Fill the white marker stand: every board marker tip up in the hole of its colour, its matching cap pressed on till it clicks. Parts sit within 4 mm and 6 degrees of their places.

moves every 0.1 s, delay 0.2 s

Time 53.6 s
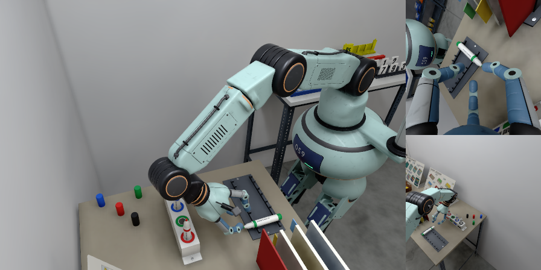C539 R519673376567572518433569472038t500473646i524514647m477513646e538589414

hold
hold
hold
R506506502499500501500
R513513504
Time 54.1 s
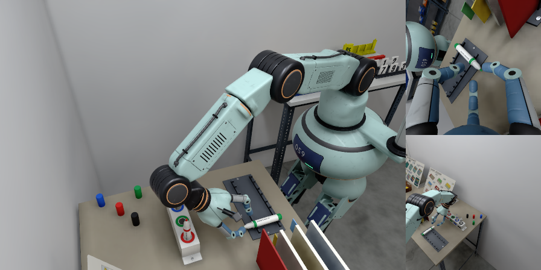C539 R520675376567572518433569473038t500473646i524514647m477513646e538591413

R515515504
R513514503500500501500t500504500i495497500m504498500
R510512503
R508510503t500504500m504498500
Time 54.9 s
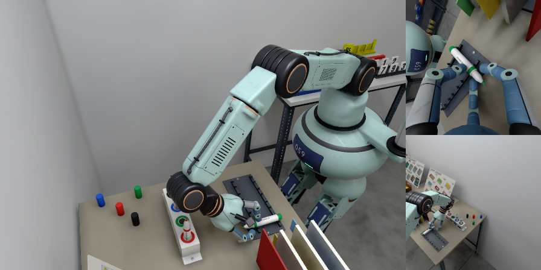C539 R527684378566573517432568472027t500478646i518510647m481511647e540587413

Ri495497500m504497500
Ri495497500m504497500
Ri499500499m505498500
Rt500501500i498499499m501500500
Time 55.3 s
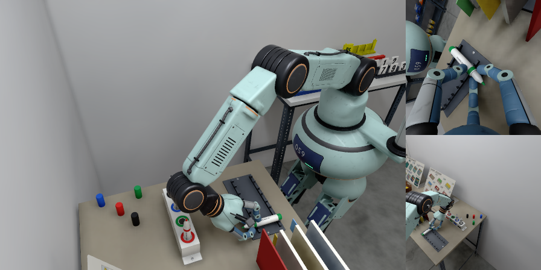C539 R527684378566573517432568472020t500478647i513507647m486508647e540587413

Rt500506498i492496496m507497496
Rt500511496i485492492m512493492
R500498500t500513494i482490489m517491489
R500491500499499501500
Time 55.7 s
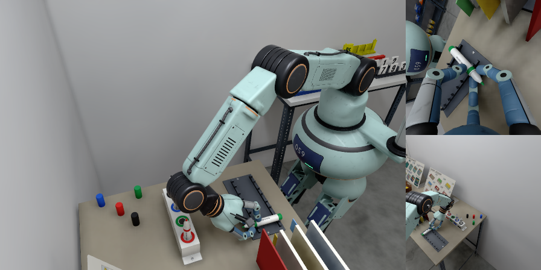C539 R527684378566573517432568472017t500479646i512507647m487507647e540587413

R500482500498499503500m516492491
R498472500497498506500m516493491
R496466501495497509500t500507498i483492490
R493466502493497512500i482493490
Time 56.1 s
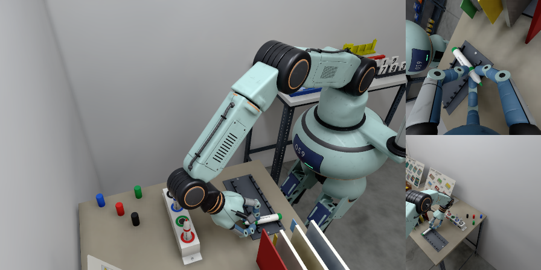C539 R527678378564575517431566470012t500483644i511505646m488505646e542579415

R489468502492496514500
R486475502492495514500
R485480502492495514500m517494491
R484484503492496515500
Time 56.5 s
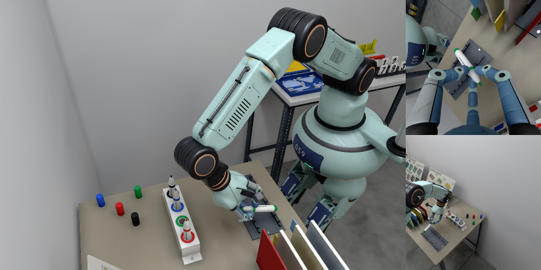C539 R523664378548587511422548460012t500483645i511505646m488505646e549563421

R485486503491496515500
R484487503491495515500t500507496i481494489m517495491
R484488503492496515500
R484489503492496515500
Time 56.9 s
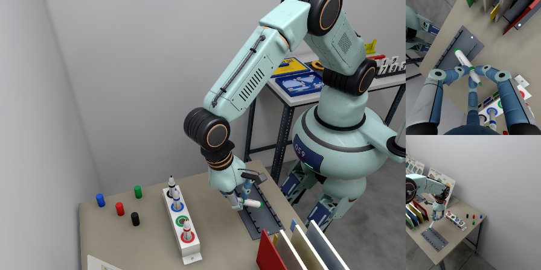C539 R515657379525597500417521448012t500483645i511505646m488506646e556552428

R484489503492496515500
R483489503491496515500t500506497m517496491
R483490503491495515500i481494489
R482491503492495515500
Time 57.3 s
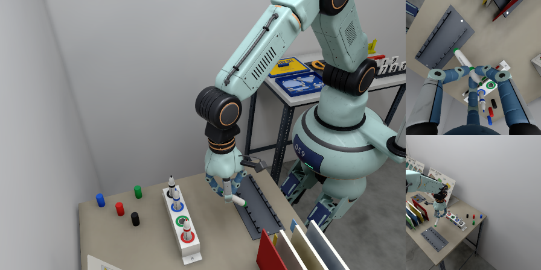C539 R508653380506599490418499443012t500483644i511506646m488506646e562544434

R481493501492496515500t500506498
R480494500491496515500
R478495499491496515500
R475497497491496515500m517496491
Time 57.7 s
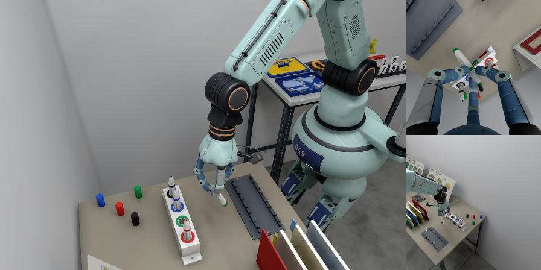C539 R498649380482595475427470439012t500483645i511506646m488506646e566540439

R474501495491496515500t500505498
R472504494492496514500i480494489
R473506493494497511500
R483504495497498507500
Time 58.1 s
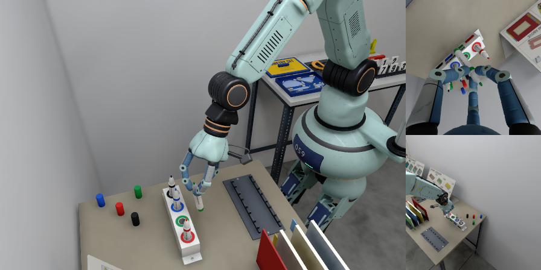C539 R488648378466587463438450440012t500483645i511506646m488506646e564540440

hold
Ri480494488
Rt500504498m518497491
R500500500
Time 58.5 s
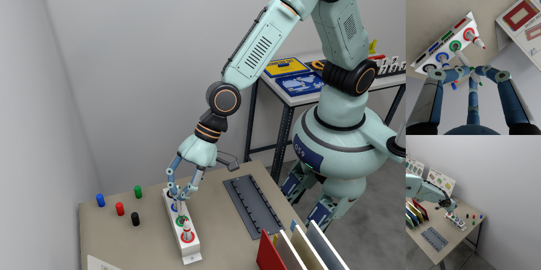C539 R482650377460582459444443440012t500483645i511506646m488506646e562542440

hold
Ri479495488m517497491
R500500500
R500500500499501500500
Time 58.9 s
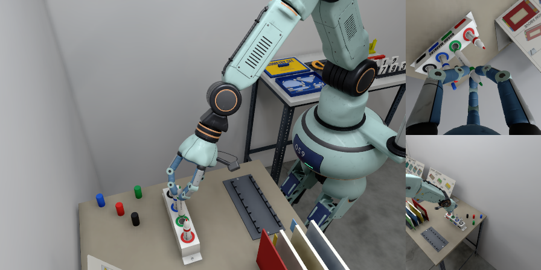C539 R482650377460582459444443440012t500483645i510506646m488507646e562542440

R500502499499505500500m518497491
R501503498499509500500t500503499
R502504497499510500500
R502504498499510500500
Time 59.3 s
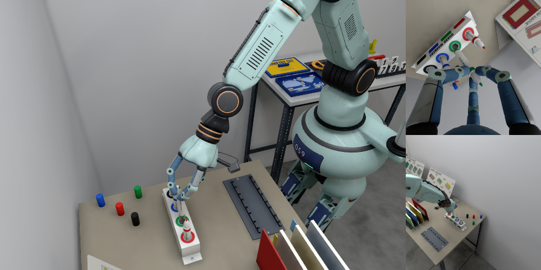C539 R482650376457582461440442445012t500484644i510507646m488507646e562542439

R501505499499507500500
R500507499
R500508500
R500508500m519497491
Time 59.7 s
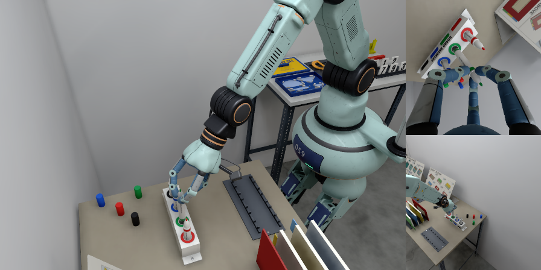C539 R482653376454581464435441452013t500483645i510507646m488507646e562543437

R500507500
R500505500t499502499
Rm519497490
R500501500
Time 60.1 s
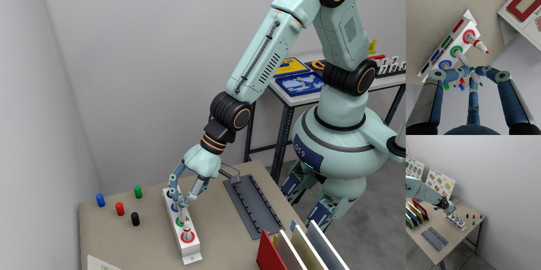C539 R482656376454581464435441452013t500483645i510507646m488507646e561544436

Ri479494487
Rt499502499
Rt499502499
Rt499502499
hold
Rt499502500
